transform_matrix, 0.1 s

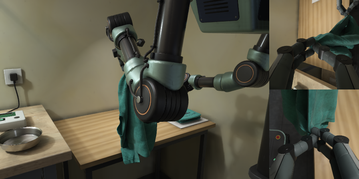R 461 -13 134, 11 67 -73, 98 4 18, 0, tips 0 0 143, 12 2 147, -12 -5 143. L 449 159 393, 59 -42 -69, -77 -2 -64, 0, tips 0 6 146, 12 -6 148, -12 -6 147. Base. Camera -317 571 520, 84 -49 -24, -50 -86 1
right matrix: -0.148 0.983 0.107 0.461 0.739 0.038 0.673 -0.013 0.657 0.178 -0.732 0.134; gripper: 0.000; thumb: 0.000 0.000 0.143; index: 0.012 0.002 0.147; middle: -0.012 -0.005 0.143
left matrix: -0.256 -0.766 0.590 0.449 -0.907 -0.020 -0.420 0.159 0.333 -0.642 -0.690 0.393; gripper: 0.000; thumb: 0.000 0.006 0.146; index: 0.012 -0.006 0.148; middle: -0.012 -0.006 0.147
base: 0.000 0.000 0.000

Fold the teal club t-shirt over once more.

right matrix: -0.145 0.984 0.103 0.464 0.738 0.038 0.673 -0.014 0.659 0.174 -0.732 0.133; thumb: 0.000 0.023 0.127; index: 0.012 -0.021 0.134; middle: -0.012 -0.021 0.134
left matrix: -0.254 -0.769 0.587 0.451 -0.908 -0.020 -0.419 0.159 0.334 -0.639 -0.693 0.392; thumb: 0.000 -0.010 0.138; index: 0.012 0.009 0.141; middle: -0.012 0.006 0.141
base: -0.020 0.007 0.002
